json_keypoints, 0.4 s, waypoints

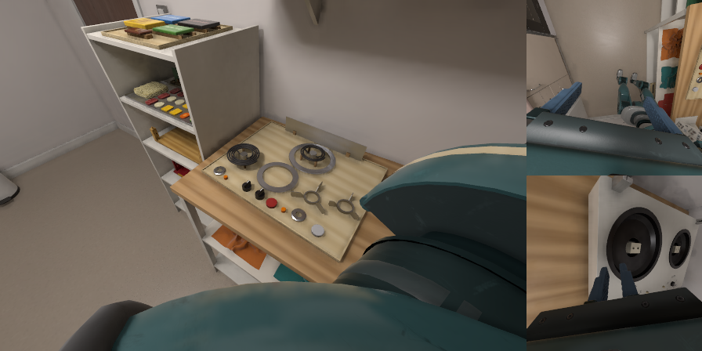R -38 -762 122, -38 -35 -86, -65 -56 52, 20. L 328 296 493, 0 0 -100, 0 -100 0, 110. Base. Head -34 46. Camera 96 -45 564, 58 -39 -72, -56 -83 0
{"right": {"points": [8.3, -720.4, 224.8, -24.9, -750.6, 111.7, -50.8, -773.2, 132.5]}, "left": {"points": [328.1, 295.6, 613.2, 328.3, 230.7, 493.2, 328.2, 360.7, 493.3]}, "base": [0.0, 0.0, 0.000], "head": [-0.599, 0.797]}

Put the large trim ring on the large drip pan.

{"right": {"points": [72.2, -708.3, 247.6, 43.7, -733.2, 132.0, 16.7, -756.4, 150.6]}, "left": {"points": [328.3, 295.6, 613.2, 328.3, 230.6, 493.2, 328.3, 360.6, 493.2]}}
